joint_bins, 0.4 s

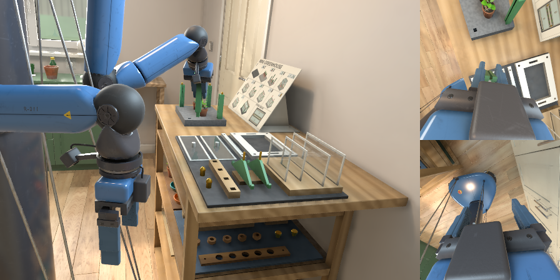R joints 7 -34 131 0 -96 -7, 225 -235 45, 0 0 -100, 0 -100 0, 94. L joints 35 -14 134 -21 -98 40, 297 463 165, 8 49 -87, 99 -15 1, 23. Torso joints 831. Base. Camera 374 -694 393, -2 94 -33, 100 5 8

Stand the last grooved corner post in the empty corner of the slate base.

128 128 128 128 128 128 255 176 160 96 127 127 131 0 128 128 128 128
